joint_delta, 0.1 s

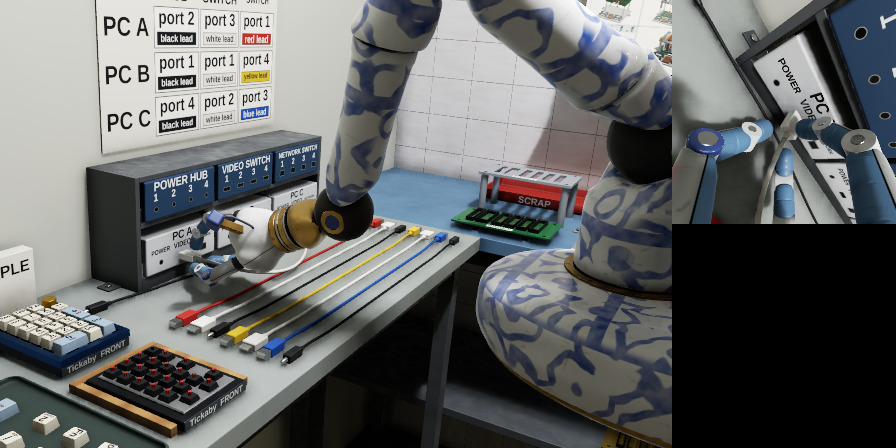R joints -46 50 -20 123 25 -49 71, 601 180 41, 89 4 -45, 27 -85 45, 25, tips 0 -20 146, 18 11 146, -18 10 146. Torso joints 510. Base. Camera -35 862 383, 50 -82 -29, -84 -54 6

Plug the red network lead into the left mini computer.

R495491501515504493499502t500500500i501500501m499500500 B500500500
